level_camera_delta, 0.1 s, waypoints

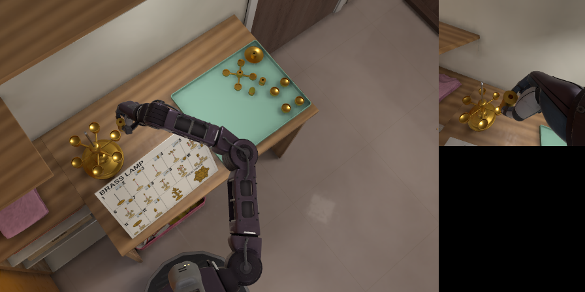R -224 1296 494, -35 91 -23, -54 1 84, 10, tips 13 23 104, 14 53 105, 5 38 53, -9 36 47, -18 35 43. Base. Camera 1688, 6 95 31, 100 -6 0

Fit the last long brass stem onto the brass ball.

R467507500500494501490t502519494i502482493m500500500r500499500l501499501 B499501500
